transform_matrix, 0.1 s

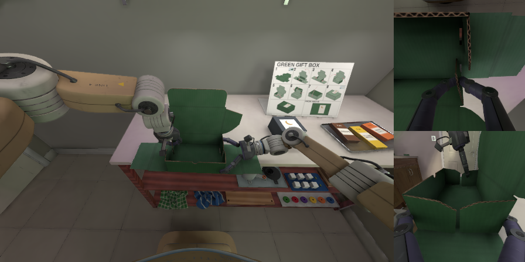R 445 -96 832, 1 97 -26, 100 -1 -1, 126, tips 0 -86 138, 0 81 140. L 478 109 860, 35 0 -94, 1 100 1, 0, tips 0 6 145, 0 -8 146. Base. Head 0 45. Camera 109 -1 1313, 70 0 -71, 0 -100 0
right matrix: 0.008 1.000 0.010 0.445 0.259 -0.012 0.966 -0.096 0.966 -0.005 -0.259 0.832; gripper: 0.126; thumb: 0.000 -0.086 0.138; index: 0.000 0.081 0.140
left matrix: -0.938 0.011 0.346 0.478 0.013 1.000 0.001 0.109 -0.346 0.005 -0.938 0.860; gripper: 0.000; thumb: 0.000 0.006 0.145; index: 0.000 -0.008 0.146
base: 0.000 0.000 0.000
head: 0.001 0.787

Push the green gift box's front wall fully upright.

right matrix: 0.006 1.000 0.012 0.444 0.259 -0.013 0.966 -0.096 0.966 -0.003 -0.259 0.831; thumb: 0.000 -0.069 0.145; index: 0.000 0.055 0.148
left matrix: -0.939 0.013 0.344 0.477 0.014 1.000 0.001 0.109 -0.344 0.005 -0.939 0.865; thumb: 0.000 0.004 0.144; index: 0.000 -0.002 0.144
